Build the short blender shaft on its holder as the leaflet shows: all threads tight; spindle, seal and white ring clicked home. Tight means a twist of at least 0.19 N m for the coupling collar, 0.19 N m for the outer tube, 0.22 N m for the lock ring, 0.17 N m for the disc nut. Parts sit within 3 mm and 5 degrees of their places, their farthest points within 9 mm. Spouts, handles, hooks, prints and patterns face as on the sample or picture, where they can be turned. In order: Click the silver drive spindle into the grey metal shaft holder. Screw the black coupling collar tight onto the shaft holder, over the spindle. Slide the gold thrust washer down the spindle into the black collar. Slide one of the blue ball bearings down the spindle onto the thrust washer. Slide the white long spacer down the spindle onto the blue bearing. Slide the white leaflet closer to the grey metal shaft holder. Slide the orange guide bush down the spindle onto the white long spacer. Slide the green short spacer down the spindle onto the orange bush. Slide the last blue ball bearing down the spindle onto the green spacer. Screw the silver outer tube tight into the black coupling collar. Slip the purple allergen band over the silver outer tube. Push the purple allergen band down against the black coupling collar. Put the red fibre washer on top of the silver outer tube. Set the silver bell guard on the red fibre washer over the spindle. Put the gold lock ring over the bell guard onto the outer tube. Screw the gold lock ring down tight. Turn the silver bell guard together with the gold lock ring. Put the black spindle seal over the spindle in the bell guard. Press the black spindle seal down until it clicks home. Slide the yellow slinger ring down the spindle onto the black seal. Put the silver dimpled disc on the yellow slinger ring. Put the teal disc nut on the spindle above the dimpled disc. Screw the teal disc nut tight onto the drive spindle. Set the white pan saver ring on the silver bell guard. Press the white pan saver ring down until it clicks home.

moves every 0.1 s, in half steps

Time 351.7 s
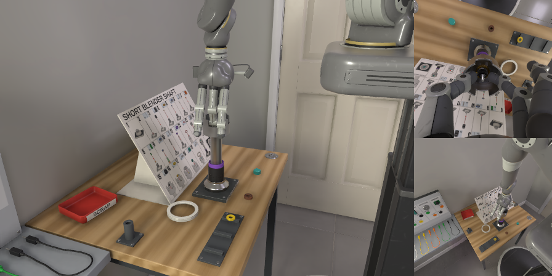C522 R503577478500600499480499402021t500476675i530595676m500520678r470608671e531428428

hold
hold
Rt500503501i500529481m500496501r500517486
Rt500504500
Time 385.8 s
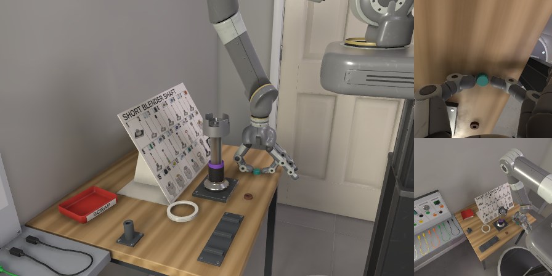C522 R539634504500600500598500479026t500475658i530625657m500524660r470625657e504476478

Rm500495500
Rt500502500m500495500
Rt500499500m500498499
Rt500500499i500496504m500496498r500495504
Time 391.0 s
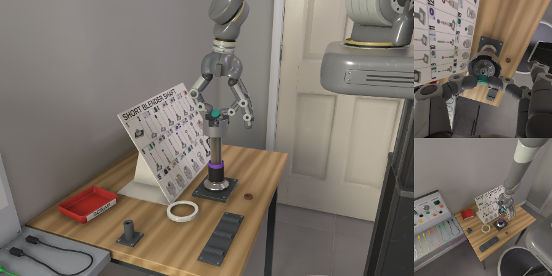C522 R503571477489599504598512482018t500477658i530597675m500518661r470596676e542416440

R502482500i500507496r500509496
Ri500509496r500509495
Ri500507496r500507496
hold
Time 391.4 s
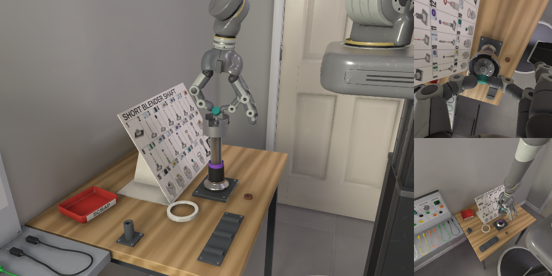C522 R504570477489599504598512482018t500478658i530606671m500518661r470606670e544415439

hold
R502490504i500502499r500502499
R509482509
R528486526498500500500
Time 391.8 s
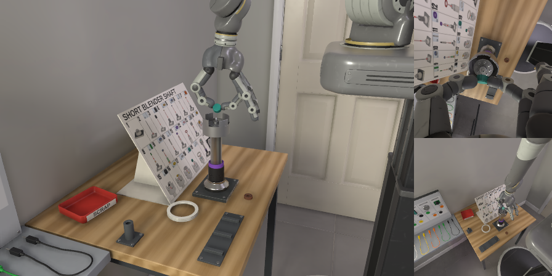C522 R505567478489599504598512482018t500478658i530609669m500518661r470608669e546414439

R546496544494500499500
R553510552488500497500e493500553
R552526550484500497500i500499501m500495498r500499501e471514557
R552546544484500495500i500496502m500494497r500497502e443536559
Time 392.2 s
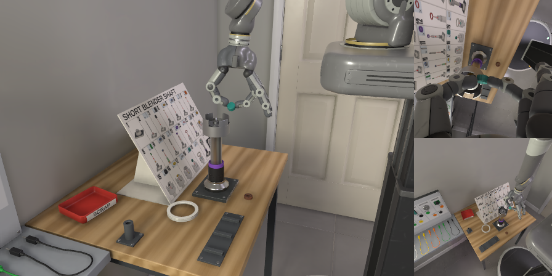C522 R517571489490599494598508481018t500478658i530608669m500518661r470608669e544414450

R547564538482500496500t500504498r500494503e426554569
R541578533484500495500i500495503m500493497r500494503
R538586527486500497500i500493504r500493504
R536588521488500497500i500493504r500494503
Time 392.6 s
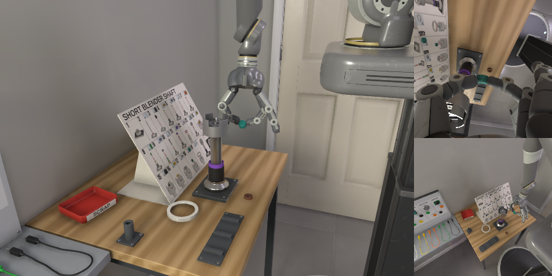C522 R526589495494598482598503480018t500478658i530601673m500518661r470601673e528428467

R532588519490500499500r500494503
R530590518492500499500
R528590518496500498500i500497501r500497501
R527590516
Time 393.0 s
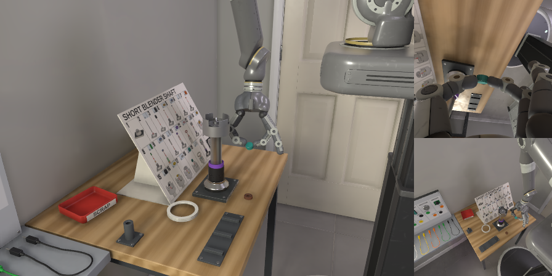C522 R532609499495597477598500480018t500478658i530597676m500518661r470595676e518447484

R525590516500500500500e474590552
R523582514e480586544
R517570513e487572535
R511550507e492552523
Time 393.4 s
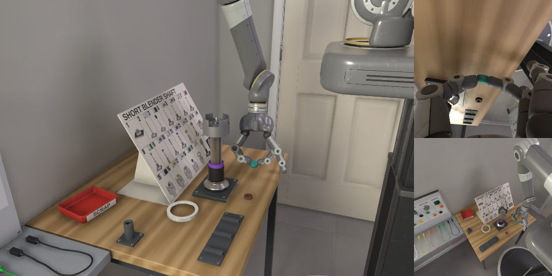C522 R537627502495597476598500480018t500478658i530595676m500518661r470595676e514466495

R506532503
R502514502
hold
hold
R500504500
